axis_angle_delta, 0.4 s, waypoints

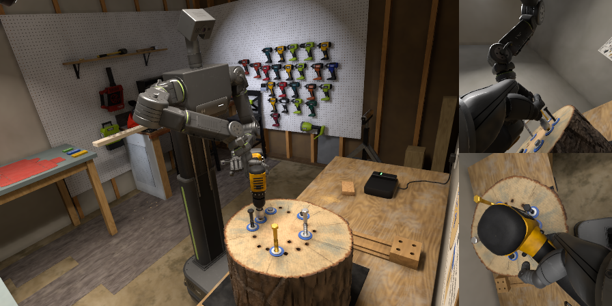R 541 -140 1095, 78 47 -41, -19 -44 -88, 6, tips 27 26 94, 20 55 85, 4 36 75, -8 29 69, -25 43 67. L 371 -140 1040, 57 -58 -58, -37 44 -82, 0, tips 29 -55 86, 17 -35 54, 5 -34 54, -8 -32 50, -18 -32 46. Base. Camera 1113 -817 1566, -69 61 -38, 70 71 -12

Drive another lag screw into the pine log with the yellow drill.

right position: -0.3 -0.3 0.4; rotation: 0.44 0.06 -0.89 2.9; gripper: 0.0; thumb: -0.1 4.2 -2.0; index: -0.5 -1.7 -4.1; middle: 0.0 0.2 -3.4; ring: -0.1 0.7 -3.2; little: 0.7 -1.0 -3.0
left position: 0.2 0.3 0.0; rotation: -0.67 0.52 -0.53 2.6; thumb: 0.0 0.0 0.0; index: 0.0 0.0 0.0; middle: 0.0 0.0 0.0; ring: 0.0 0.0 0.0; little: -0.1 0.0 0.0
base: 0.0 0.0 0.0
